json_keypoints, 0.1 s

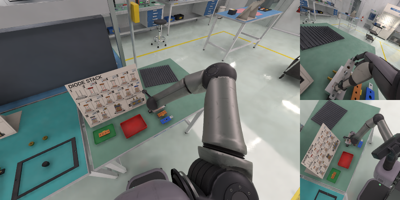R 528 -214 93, 46 9 -88, 20 -98 1, 55, tips 12 -7 104, 13 84 105, 6 37 53, -9 36 48. Base. Head -18 52. Camera 122 -25 673, 58 -19 -79, -31 -95 0
{"arm": {"points": [473.2, -224.2, 199.5, 520.9, -176.7, 93.2, 536.0, -250.4, 93.7], "thumb": [12.4, -7.1, 104.1], "index": [12.9, 84.3, 105.2], "middle": [5.7, 37.0, 52.9], "ring": [-8.7, 35.8, 47.8]}, "base": [0.0, 0.0, 0.000], "head": [-0.315, 0.908]}

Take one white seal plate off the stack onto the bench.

{"arm": {"points": [473.9, -225.1, 206.6, 523.1, -185.0, 100.4, 535.2, -244.0, 100.8], "thumb": [12.7, 8.6, 106.7], "index": [13.3, 69.6, 107.6], "middle": [5.7, 37.2, 52.8], "ring": [-8.7, 36.0, 47.3]}, "head": [-0.314, 0.905]}
